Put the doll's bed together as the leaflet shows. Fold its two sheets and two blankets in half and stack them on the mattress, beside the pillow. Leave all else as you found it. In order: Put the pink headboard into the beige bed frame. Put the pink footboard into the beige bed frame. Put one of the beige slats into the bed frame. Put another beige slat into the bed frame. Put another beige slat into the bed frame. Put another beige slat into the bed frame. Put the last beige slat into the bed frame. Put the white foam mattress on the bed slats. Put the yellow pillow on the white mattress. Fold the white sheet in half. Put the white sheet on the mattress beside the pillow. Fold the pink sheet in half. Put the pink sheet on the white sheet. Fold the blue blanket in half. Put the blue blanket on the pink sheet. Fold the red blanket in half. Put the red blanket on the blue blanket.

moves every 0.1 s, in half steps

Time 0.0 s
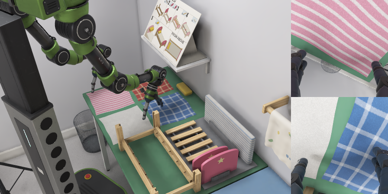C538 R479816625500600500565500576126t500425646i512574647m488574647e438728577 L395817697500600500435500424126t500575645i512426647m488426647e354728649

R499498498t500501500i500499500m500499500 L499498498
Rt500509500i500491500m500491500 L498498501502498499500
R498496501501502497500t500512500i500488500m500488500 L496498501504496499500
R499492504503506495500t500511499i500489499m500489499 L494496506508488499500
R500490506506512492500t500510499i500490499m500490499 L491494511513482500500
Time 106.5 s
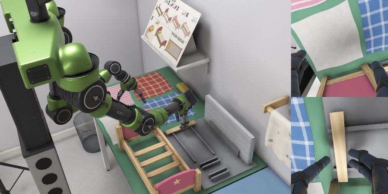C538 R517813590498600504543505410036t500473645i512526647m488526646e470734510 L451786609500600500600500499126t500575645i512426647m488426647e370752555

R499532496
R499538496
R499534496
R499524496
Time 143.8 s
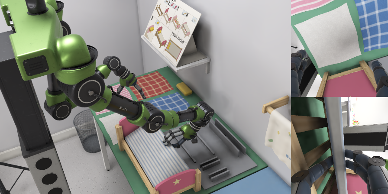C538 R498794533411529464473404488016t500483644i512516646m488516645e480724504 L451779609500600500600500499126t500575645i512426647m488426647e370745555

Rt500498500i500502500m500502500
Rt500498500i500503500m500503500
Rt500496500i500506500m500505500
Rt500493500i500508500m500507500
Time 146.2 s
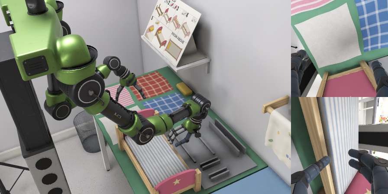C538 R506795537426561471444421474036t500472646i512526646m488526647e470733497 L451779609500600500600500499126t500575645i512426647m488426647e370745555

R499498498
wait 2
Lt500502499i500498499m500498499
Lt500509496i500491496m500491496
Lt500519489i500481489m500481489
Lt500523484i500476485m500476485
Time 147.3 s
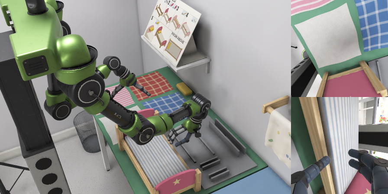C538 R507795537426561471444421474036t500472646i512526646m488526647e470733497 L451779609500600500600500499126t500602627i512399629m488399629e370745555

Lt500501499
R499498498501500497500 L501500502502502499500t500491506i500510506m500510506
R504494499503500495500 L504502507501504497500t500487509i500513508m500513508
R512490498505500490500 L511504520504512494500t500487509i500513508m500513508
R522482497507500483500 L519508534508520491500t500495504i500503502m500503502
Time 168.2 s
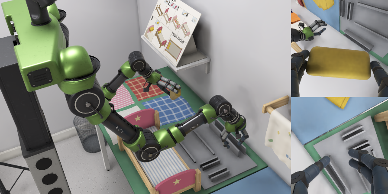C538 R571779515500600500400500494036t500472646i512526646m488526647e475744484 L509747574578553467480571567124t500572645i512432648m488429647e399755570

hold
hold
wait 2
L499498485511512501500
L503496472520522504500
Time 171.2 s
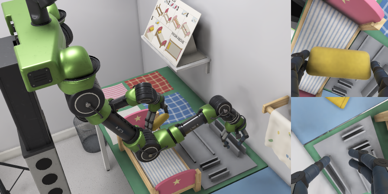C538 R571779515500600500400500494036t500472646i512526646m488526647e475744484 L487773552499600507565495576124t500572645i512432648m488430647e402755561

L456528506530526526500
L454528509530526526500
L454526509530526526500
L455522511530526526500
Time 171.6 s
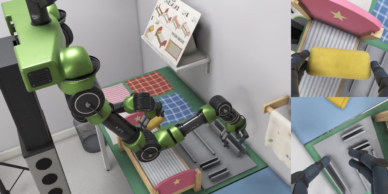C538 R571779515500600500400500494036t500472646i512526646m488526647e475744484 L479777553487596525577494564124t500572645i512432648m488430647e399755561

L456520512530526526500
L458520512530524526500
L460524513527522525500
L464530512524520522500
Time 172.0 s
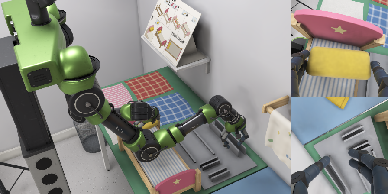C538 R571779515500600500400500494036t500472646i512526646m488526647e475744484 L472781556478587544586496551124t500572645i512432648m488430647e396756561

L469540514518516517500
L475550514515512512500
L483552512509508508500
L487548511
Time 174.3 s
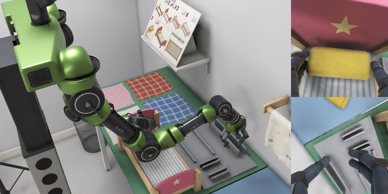C538 R571779515500600500400500494036t500472646i512526646m488526647e475744484 L467795560475580555591499542124t500572645i512432648m488430647e390756564

L497514503
L497512503
L497510503
L498508501
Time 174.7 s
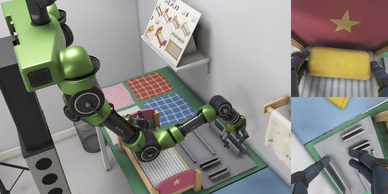C538 R571779515500600500400500494036t500472646i512526646m488526647e475744484 L467797560475580555591500542124t500572645i512432648m488430647e390756564

hold
L498502501
L498498501
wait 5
Lt500489504i500511503m500506503
Lt500497501i500503501m500502501
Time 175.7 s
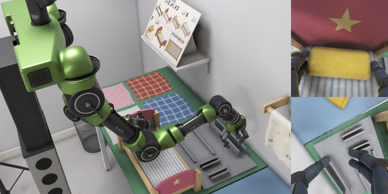C538 R571779515500600500400500494036t500472646i512526646m488526647e475744484 L467798560475580555591500542126t500574645i512432647m488428646e389756564

Lt500501500i500499500m500500501
Lt500502500i500498500m500499500
Lt500502500i500497500m500498500
Lt500503499i500495499m500497499
Lt500506497i500492497m500494497
Lt500506497i500493497m500494497
Lt500503498i500495497m500497498
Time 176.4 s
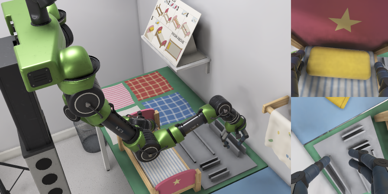C538 R571779515500600500400500494036t500472646i512526646m488526647e475744484 L467797560475580555591499542126t500581642i512423645m488421644e389756564

hold
Lt500499500
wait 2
R496498501i500501500m500501500
R490494501t500491500i500509500m500509500 L497494499
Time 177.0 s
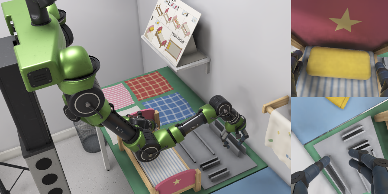C538 R571779515500600500400500494037t500472646i512527646m488526647e475744484 L467797560475580555591500542126t500581642i512421643m488420643e389756564

R480490504500498500500i500510500m500510500 L499488498
R463484508500496500500 L501474497497500499500
R446476514500492500500 L501462497
R426470518500490500500 L503450497495500497500
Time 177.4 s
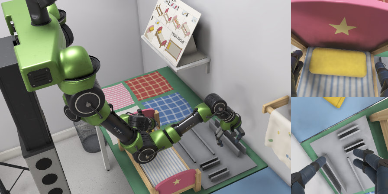C538 R565777517501600500400501492055t500464646i512536646m488535647e471746484 L467793560475580554591500542126t500581642i512421643m488420643e390756564

R415464522500490500500t500499500 L503442497492500496500
R406466522500488500500 L506438498488500496500
R406466522501488502500 L506438500485500494500t500498501i500503502m500504502
R404468523501488502500 L505440503483500493500t500497502i500504503m500505503
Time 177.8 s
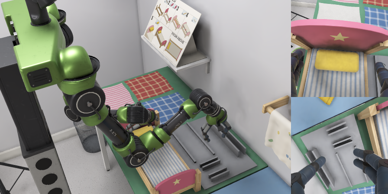C538 R550771521501600500401501485055t500463646i512536646m488536647e462750483 L469783559478585548591500542126t500580642i512422644m488422644e391756564

R404470523501488502500 L506442506482500491500i500504503
R403474524499488503500 L507444508480500490500t500498502i500504502m500503502
R403476524499486503500 L506446513480500490500t500497502m500502501
R402480522500486500500 L508450516477500489500t500497501i500505501m500504501
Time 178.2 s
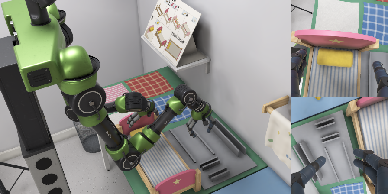C538 R534767525501600500403500478055t500463646i512536646m488536647e454753481 L470774560483591538591500542126t500577645i512426647m488426646e391756564

R400480522500486500500 L506454519477500489500t500498501i500501500m500501500
R400482522501486502500 L507458521475500487500i500499500
R401482524501486502500 L506462523475500487500
R401484524501486502500 L506466525475500487500m500499500
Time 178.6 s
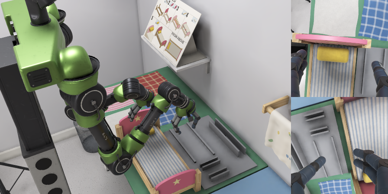C538 R520764528501600500404501471055t500463646i512536646m488536647e445755478 L472768563488596526591500542126t500575645i512426647m488427646e391756565

R401484524500488500500 L506468525475500489500
R400484522501488502500 L507468527475500489500
R402484522501486502500 L507470527477500489500
R409484519499486503500 L506474525477500489500
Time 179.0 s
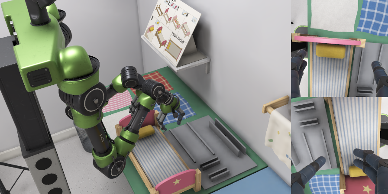C538 R501761533501600500407501463055t500463646i512536646m488536647e438756475 L474762568495599510591500542126t500575645i512426647m488426646e391756566

R420486518500488500500 L505478522480500490500
R437490514500492500500 L503482516485500492500
R457492510 L502486512490500495500
R477496506
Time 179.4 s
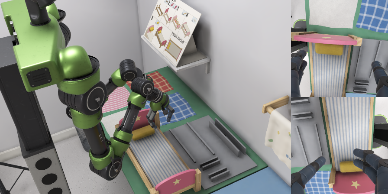C538 R491759536501600500409501458055t500463646i512536646m488536647e435756473 L474760571499600501591500542126t500575645i512426647m488426646e391756567

R490498501501498502500
hold
hold
R497498499
hold
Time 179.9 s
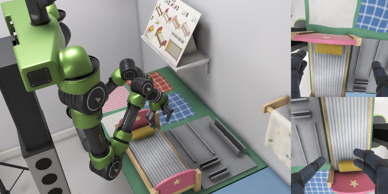C538 R491759536500600500409500458055t500463646i512536646m488536647e435756473 L475759571499600500591500542126t500575645i512426647m488426646e391756567

hold
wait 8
B499503500
B498511500
B496522500
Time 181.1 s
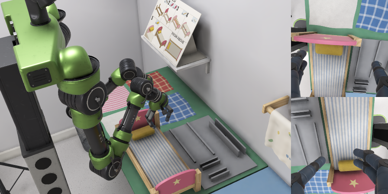C538 R490760537500600501409500458055t500463646i512536646m488536647e433756474 L474759572499600501591500542126t500575645i512426647m488426646e390756569

B493534500
B491544500
B490552501
B488558501
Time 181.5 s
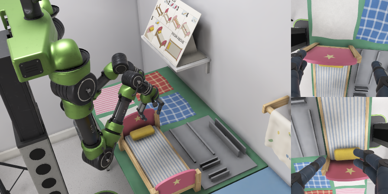C538 R479759552500600500409500458055t500463646i512536646m488536647e423756490 L462759587499600501591500542126t500575645i512426647m488426646e378756584

B487561500
B487562500
B488562500
B488559500
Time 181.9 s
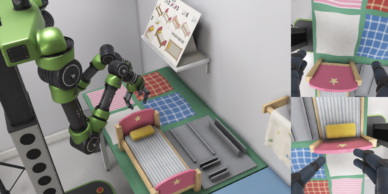C538 R462759575500600500409500458055t500463646i512536646m488536647e406756512 L446759610499600500591500542126t500575645i512426647m488426646e362756606

B489553501
B491546501
B493537500
B495526500
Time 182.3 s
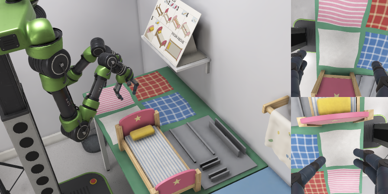C538 R449759593500600500410500457055t500463646i512536646m488536647e394756529 L433760628500600500591500542126t500575645i512426647m488426646e350756623

B497514500
hold
hold
hold
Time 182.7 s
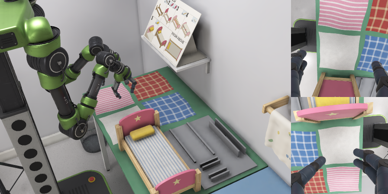C538 R448759595500600500410500457055t500463646i512536646m488536647e391756531 L431760629499600500591500542126t500575645i512426647m488426646e348756626

hold
hold
R495504504t500503500i500497500m500497500 L495506504t500496500i500503500m500504500
R498514501t500504499 L498514501t500488500i500512500m500512500
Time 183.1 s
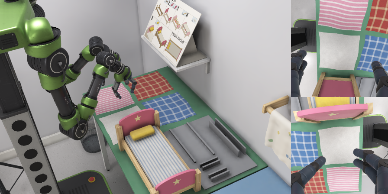C538 R448759595500600500410500457055t500463646i512536646m488536647e392756531 L431760630499600500591500542126t500575645i512426647m488426646e347756626

R499532498t500502500m500498500 L499532498t500488500m500512500
R499548496t500505499i500497500m500497500 L499546496t500489499i500510499m500511499
R497564499t500500501i500499500m500499500 L497562499t500489500i500510500m500511500
R497574499500500500500t500499500 L496574499t500488500i500511500m500512500
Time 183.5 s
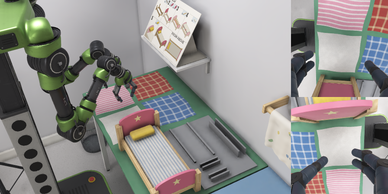C538 R448767595500600500410500457047t500468645i512532646m488532647e389756528 L431767630499600500591501542099t500559645i512442647m488443646e343757626

R496578501m500501500 L496580501t500488500i500511500m500512500
R498580501500500500500 L496582501t500489500i500511500m500512500
R497582499 L498582501498500501500t500488500i500511500m500512500
R497582499 L497582499t500488500i500511500m500512500
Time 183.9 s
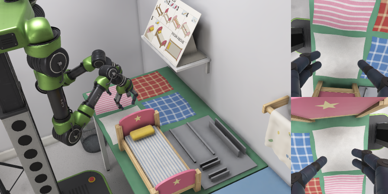C538 R447780595500600500410500457050t500466645i512532646m488533647e385756522 L431780630499600500591501542070t500544646i512455647m488458647e336756626

R497582499500500500500 L497582499t500490500i500512500m500505500
R497582499 L497582499t500495500i500505500m500505500
R497582499 L498582501t500497500i500505500m500504500
R498582501500500500500 L496582501t500496499i500502499
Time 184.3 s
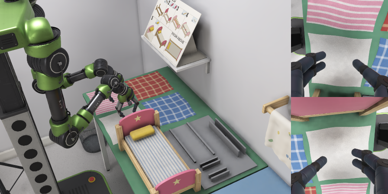C538 R447794595499600499409499457050t500466645i512532646m488533647e383756519 L431794630498600500591502542053t500535646i512465647m488465647e332756626

R498580501 L498580501t500499500i500502500
R498576501 L497576499i500501500
R497570499 L496570499
R497564499500500500500 L496564499
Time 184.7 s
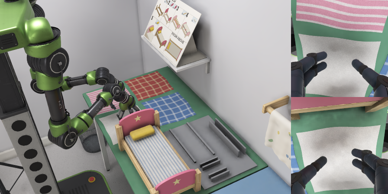C538 R447808595499600499410499457050t500466645i512532646m488533647e382756518 L431808630498600500591502542050t500534646i512467647m488467647e330756627

R497558499 L496558499
R497552499 L498552501
R498544501 L498544501
R498536501 L498538501
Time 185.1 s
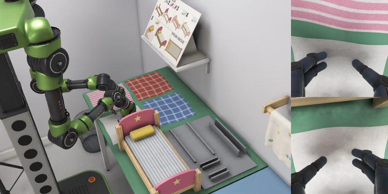C538 R447817595499600499409498457050t500466645i512532646m488533647e382756518 L431817630498600500591502542050t500534646i512467647m488467647e330756626

R500530500 L497530499
R497524499 L497524499
R497516499 L497516499498500501500
R497510499 L499510498
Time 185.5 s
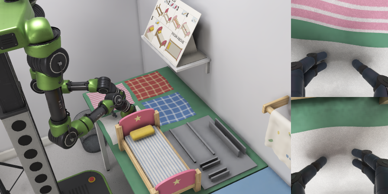C538 R447821595499600499410499457050t500466645i512532646m488533647e382756518 L431822630498600499591502542050t500534646i512467647m488467647e330756626

hold
hold
L498500501
hold
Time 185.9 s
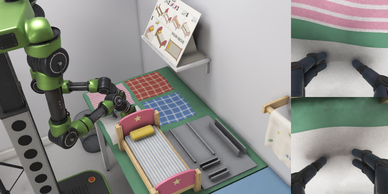C538 R447822595499600499410499457050t500466645i512532646m488533647e382756518 L431822630498600499591502542050t500534646i512467647m488467647e330756626

hold
R499500498 L497500499
R499504498 L497502499
R497506499 L497506499
R498506501 L497508499
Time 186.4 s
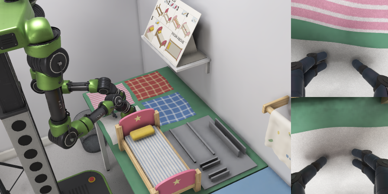C538 R447823595499600499410499457050t500466645i512532646m488533647e382756518 L431823630498600499591502542050t500534646i512467647m488467647e330756626

R498506501 L499508498
R498506501 L497508499
R497508499
L497506499t500501500
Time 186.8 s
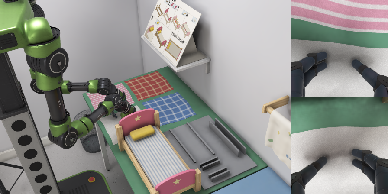C538 R447823595500600499409499458049t500466645i512532646m488533646e382756519 L431823630499600499591501542049t500533645i512467647m488467647e330756626

hold
R497506499499500503500i500501500
Rt500499501 Lt500501501
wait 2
R497506499500500500500 L497504499500500500500t500502501
R497506499501500497500 L497504499501500497500
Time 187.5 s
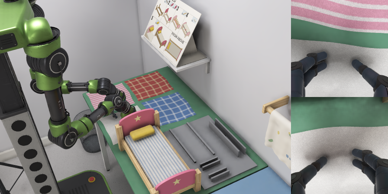C538 R447823595500600500409500458050t500466645i512533646m488533646e382756518 L431823630500600499590501543049t500534646i512467647m488467647e330756626

L497506499
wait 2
Rt500499500 L500504500500500500500m500499500
hold
Ri500500501
Rt500498500m500500501
Li500499500
Lt500502499
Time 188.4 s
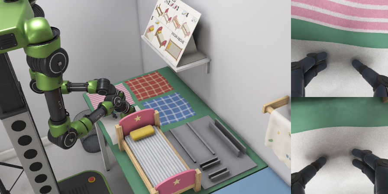C538 R447823595500600500409500458051t500465646i512533647m488533647e382756518 L431823630500600500591500542049t500534646i512467646m488467646e329756627

Rt500501500
Rt500501500
Lt500499500i500499501m500499501
Rt500501500i500501501
hold
R497506499500500500500i500499500 L497506499500500500500t500497500i500502500m500502500
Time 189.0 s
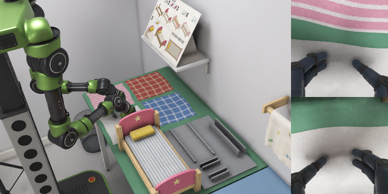C538 R447823595500600500409500457050t500466646i512533647m488533647e382756518 L431823630500600500591500542050t500534645i512467647m488467647e329756627

Rt500505499i500496499m500496499 Lt500497500i500503500m500503500
Rt500509498i500492499m500493499 Lt500498500i500502500m500502500
R499504498t500512497i500491498m500491498 L500504500t500497500i500503500m500503500
R500504500t500509498i500492499m500491499 Lt500493499i500506499m500506499
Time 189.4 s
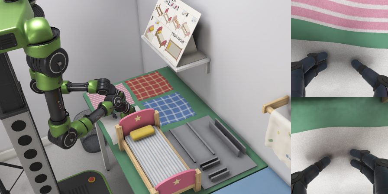C538 R447823595500600500410500457035t500475643i512528646m488527645e382756518 L431823630500600500591500542046t500532645i512468646m488468646e330756627

Rt500494502i500502501m500502501 Lt500491498i500507499m500507499
Ri500504501 Lt500493499
R500500500500500500500t500493502i500504501 L500500500500500500500i500506500m500505500
Rt500496501m500505501 Lt500498500i500507500m500504500
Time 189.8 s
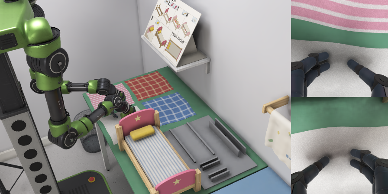C538 R447823595500600500410500457042t500471645i512530646m488529646e382756518 L430823630499600500591501542034t500524644i512471646m488474646e330756627

Rt500496501i500503501 Lt500498500m500504500
Rt500496500m500504500 Lt500497500i500507499m500504500
Rt500495500 Li500506499
Lt500510502i500494501m500492501
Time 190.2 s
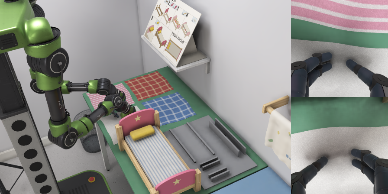C538 R447823595500600499410500457048t500467645i512531647m488532646e382756518 L431823630499600500591501542027t500522644i512477645m488478646e330756627

Rm500501500 Lm500490501
Rm500499500 Lm500490501
Lt500505500m500492500
Rm500498500 Li500495500
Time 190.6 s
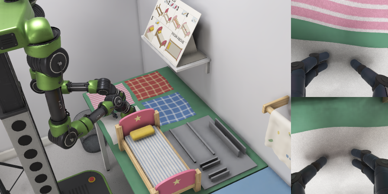C538 R447823595500600499410500457049t500466645i512531647m488532647e382756518 L431823630500600500591500542044t500531645i512471646m488468646e330756627

Rt500501500 Lt500503500m500496500
Lt500503500
Li500496501m500499501
Rt500501501 Lt500496500i500503500m500507500
R497504499 L498502501i500504500m500510500
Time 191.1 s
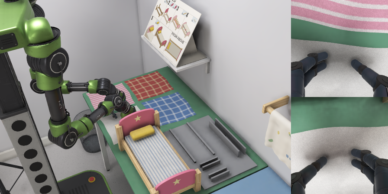C538 R447823595500600499410500457048t500466646i512531647m488531647e382756518 L431823630499600500591501542046t500532645i512469646m488467647e330756627

R497506499t500502500i500501500 L500504500t500496500i500505500m500506500
Lt500496500i500505500m500500499
Lt500496500i500505500m500499500
Rt500502500 Li500502500m500503500
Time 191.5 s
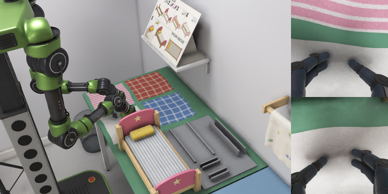C538 R447823595500600500410500457047t500467646i512532647m488531646e382756518 L431823630499600500591501542038t500526645i512472647m488468646e330756627

L500506500t500489497i500510498m500511499
Rt500503500 Lt500481493i500518495m500518496
L500504500t500480492i500520495m500520495
Lt500488496i500512497m500517496
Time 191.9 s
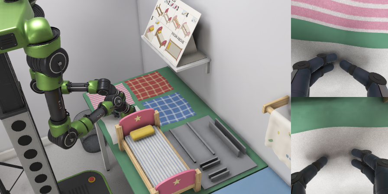C538 R448823595500600500410500457047t500467646i512532647m488531646e382756518 L431824630499600500591501542002t500506638i512489642m488485643e330756627

Lt500515506i500490504m500495503
R500500500500500500500i500499500 L498500501500500500500
hold
L496502499t500507502i500491502m500493502
